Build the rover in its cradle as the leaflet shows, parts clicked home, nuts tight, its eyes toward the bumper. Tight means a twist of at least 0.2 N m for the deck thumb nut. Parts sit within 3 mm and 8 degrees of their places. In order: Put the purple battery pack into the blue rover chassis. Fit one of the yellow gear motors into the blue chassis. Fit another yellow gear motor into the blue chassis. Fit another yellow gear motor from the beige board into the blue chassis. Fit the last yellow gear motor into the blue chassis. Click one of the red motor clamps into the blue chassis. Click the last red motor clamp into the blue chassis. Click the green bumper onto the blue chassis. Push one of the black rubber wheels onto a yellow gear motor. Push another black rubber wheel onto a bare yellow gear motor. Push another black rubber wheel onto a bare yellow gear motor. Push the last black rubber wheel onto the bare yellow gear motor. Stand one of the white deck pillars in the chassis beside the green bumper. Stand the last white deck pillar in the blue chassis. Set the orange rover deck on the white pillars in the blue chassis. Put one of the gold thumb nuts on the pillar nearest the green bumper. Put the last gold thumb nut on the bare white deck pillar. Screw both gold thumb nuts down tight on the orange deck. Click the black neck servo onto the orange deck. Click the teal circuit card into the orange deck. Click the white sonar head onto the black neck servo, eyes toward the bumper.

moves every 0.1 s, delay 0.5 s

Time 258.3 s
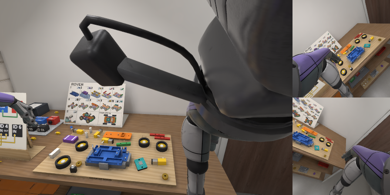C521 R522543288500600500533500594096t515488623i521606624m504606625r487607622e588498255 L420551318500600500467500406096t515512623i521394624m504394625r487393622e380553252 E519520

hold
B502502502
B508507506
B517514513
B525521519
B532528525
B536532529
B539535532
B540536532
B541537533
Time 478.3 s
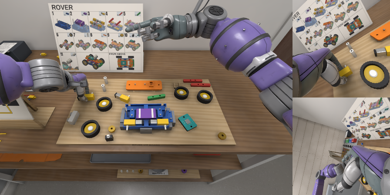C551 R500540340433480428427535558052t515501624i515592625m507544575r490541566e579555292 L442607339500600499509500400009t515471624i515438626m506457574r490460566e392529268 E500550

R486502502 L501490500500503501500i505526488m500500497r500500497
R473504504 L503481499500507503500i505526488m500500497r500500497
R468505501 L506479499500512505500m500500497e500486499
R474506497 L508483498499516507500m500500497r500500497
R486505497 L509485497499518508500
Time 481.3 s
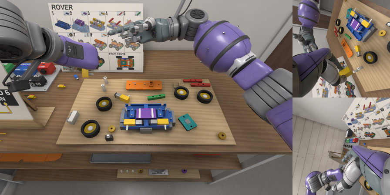C551 R487542340433480428427535558052t515501624i515592625m507544575r490541566e572556294 L456567333466571561406477474006t515469624i516441625m506455562r490457556e389513260 E500550

hold
L500500500
L500499499501501501500
L501494498503507504500
L503489498505513506500
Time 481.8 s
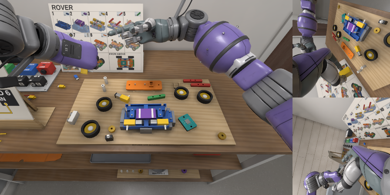C551 R487543340433480428427535558052t515501624i515592625m507544575r490541566e572556294 L457564333470567568405473485006t515469624i516441625m506455562r490457556e388514259 E500550

L504486497506517508500e496504494
L504486497506517508500
L503486497506517508500
L504485497506517508500
L504485498506517509500
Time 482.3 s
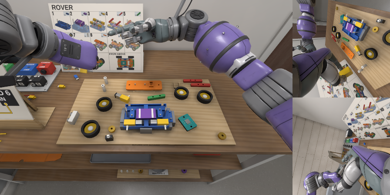C551 R487543340433480428427535558052t515501624i515592625m507544575r490541566e572556294 L458562333473563573405468493006t515469624i516441625m506455562r490457556e387514257 E500550

L503485498506517509500
L503486498506517508500e498504497
L503485498506517508500
L503486498506517509500
L503485498506517509500
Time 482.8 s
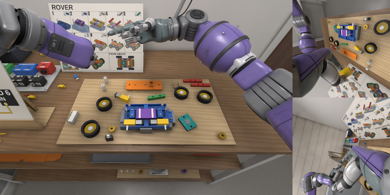C550 R487542340433480428427535558052t515501624i515592625m507544575r490541566e572556294 L461554332489551585413454517006t515469624i516441625m506455562r490457556e386514255 E500550

L503486498506517508500
L503485499506517508500
L503485499506518508500
L504485499506517508500
L504487499506517508500
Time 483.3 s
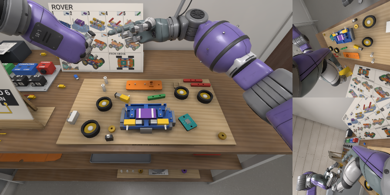C551 R487542340433480428427535558052t515501624i515592625m507544575r490541566e572556294 L463545331510541591430439535006t515469624i516441625m506455562r490457556e385515253 E500550

L504488498507517508500
L505493498508517508500
L506497498509517507500e500499500
L508502498509517505500e499500499
L509506497510516504500
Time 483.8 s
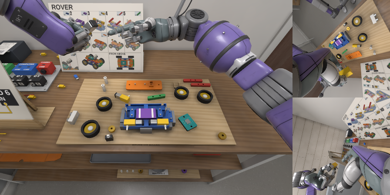C551 R487542340433480428427535558052t515501624i515592625m507544575r490541566e572556294 L465538330530535589450427546006t515469624i516441625m506455562r490457556e385514254 E500550

L510509496510516504500
L511509498510515504500
L513508505507510502500
L515507511504506501500
L511504509
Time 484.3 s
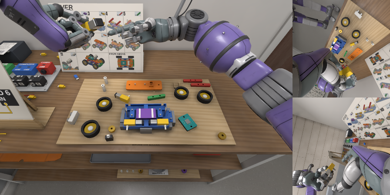C551 R487542340433480428427535558052t515501624i515592625m507544575r490541566e572556294 L469536329553527580474415546006t515469624i516441625m506455562r490457556e386514254 E500550

R500500500
L500500500
Lt503473489
R501500500
R504496497505499498500
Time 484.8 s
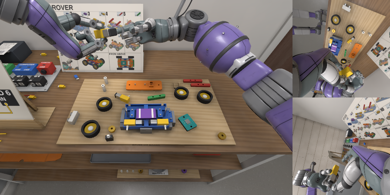C551 R487543340433480428427535558052t515501624i515592625m507544575r490541566e572556294 L477540330567520572486409538006t515469624i516441625m506455562r490457556e387515259 E500550

R507492494511497495500
R508494493515496493500
R508500494516495492500
R507506495517495492500
R505510495517495493500 L500499501499499500500
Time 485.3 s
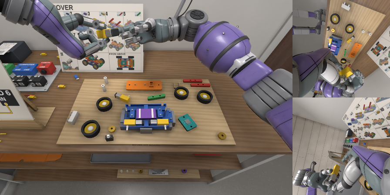C551 R488542339434483427427535559052t515501624i515592625m507544575r490541566e572556294 L477540331567520572486409538006t515469624i516441625m506455562r490457556e387515259 E500550

R504514495517494492500 L499495506496496499500
R504515496517495492500 L499491512492491498500
R504516497518495492500 L499492515489488497500
R504516496517495492500 L499496515488486496500
R503515496517495492500 L499503513488486496500e509490509
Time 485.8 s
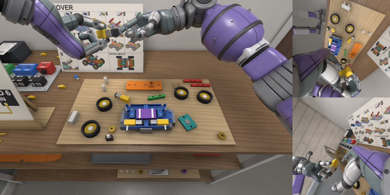C551 R492544336439513421426527562052t515501624i515592625m507544575r490541566e575550295 L477540331566520572486409539006t515469624i516441625m506455562r490457556e388515259 E500550

R503516495517495492500 L500510511487486496500
R503516495517495493500 L500515509487486497500
R503516495517495493500e510495497 L500519508487486497500
R503516495517495492500 L500521507487486496500
R503515494517495492500 L500521507487486496500
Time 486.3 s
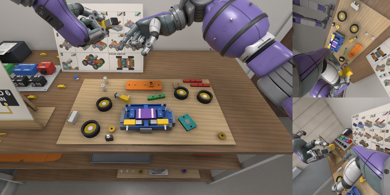C550 R494553334451545426423518562052t515501624i515592625m507544575r490541566e577548295 L476538338552531580472418550006t515469624i516441625m506455562r490457556e392511264 E500550

R503516494517495492500 L500522508487486496500
R504517494517495492500 L501521508487486496500
R504517495517495492500 L501522508487486497500
R503517494518495492500 L500521508487485497500
R503517494518495493500 L500522508487485496500e509501510
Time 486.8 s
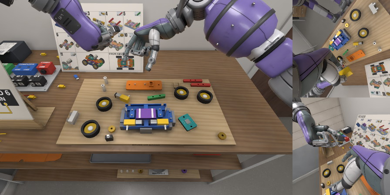C550 R496563332465572440420510559052t515501624i515592625m507544575r490541566e581546294 L475549342534548581453434559006t515469624i516441625m506455562r490457556e396510269 E500550

R504517493517495493500 L500521508488486496500e509502510
R504518492517495492500 L500521509487486496500e510503511
R504517492517495492500 L500521509487486497500
R505517492517495492500 L499521509487486497500
R505517493516495493500 L500522508488486496500
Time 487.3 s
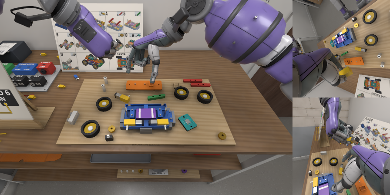C551 R499572330480590461416504554052t515501624i515592625m507544575r490541566e585546292 L475559346519563575436450558006t515469624i516441625m506455562r490457556e399512274 E500550

R504518494512496495500 L499521509488486496500
R502518496508497496500 L499521509487486496500
R501512498 L500521509487486496500
L500522509488486496500e511509511
L499522510488486497500e514509512
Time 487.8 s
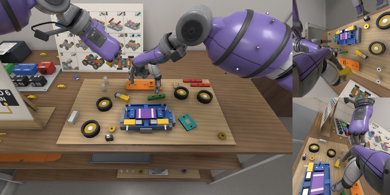C551 R502582327496600493411500546052t515501624i515592625m507544575r490541566e591547289 L474572350505580560417470547006t515469624i516441625m506455562r490457556e405515281 E500550

Re501497500 L498521510488486497500e514511511
R500500500 L499522510487486496500e514514511
L499520512487486496500
L498522512487486496500
L498520513488486496500
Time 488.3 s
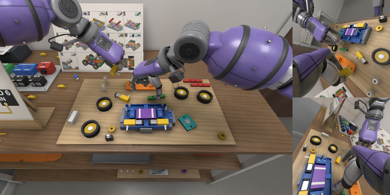C550 R503587326500600500410500544052t515501624i515592625m507544575r490541566e592549288 L473584354498592540406485530006t515469624i516441625m506455562r490457556e411520287 E500550

L498522512488486497500
L498521512488487497500
L499521510491489497500
L499520507495493498500
L499513503497497500500
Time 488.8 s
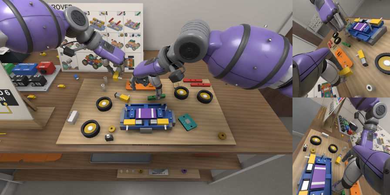C551 R503587326500600500410500544052t515501624i515592625m507544575r490541566e592548288 L472595359498599516400497507006t515469624i516441625m506455562r490457556e420529292 E500550

L500505501499499500500
L501500500
hold
L500498500
L501488499500497500500
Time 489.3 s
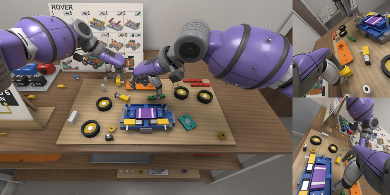C551 R503587326500600500410500544052t515501624i515592625m507544575r490541566e592548288 L472605363500600502400501491006t515469624i516441625m506455562r490457556e428537296 E500550

L504479496500492500500
L507477493500487500500
L508480490500483500500
L506483488500480500500e478472489
L501486487500480500500e480470487
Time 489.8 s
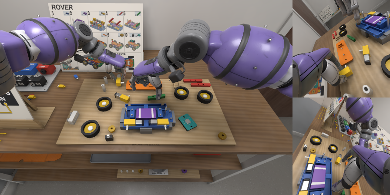C551 R503587326500600500410500544052t515501624i515592625m507544575r490541566e592548288 L472604363500600501401501489006t515469624i516441625m506455562r490457556e427537296 E500550

L495489486500480500500e481470486
L489493486500480499500e482476485
L484496486500480499500e481482484
L481498485500480500500e482483483
L481498485499480500500e484484483
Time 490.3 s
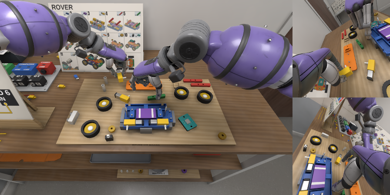C551 R503587326500600500410500544052t515501624i515592625m507544575r490541566e592548288 L475594358499600502408500460006t515469624i516441625m506455562r490457556e416523290 E500550

L480498486499480500500e484488483
L481499487500480500500e484494484
L481502488500480500500e482503484
L480505490500480500500e480516485
L480508492500480500500e481522486
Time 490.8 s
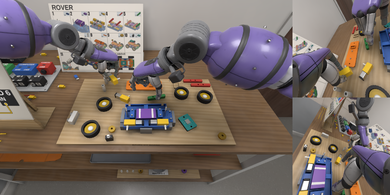C551 R503587326500600499410500544052t515501624i515592625m507544575r490541566e592548288 L467592350499600502428501430006t515469624i516441625m506455562r490457556e407513281 E500550

L479510493500479500500e485521488
L479512494500479500500e488518490
L480512495500480500500
L480513495500480500500
L480513494500480500500
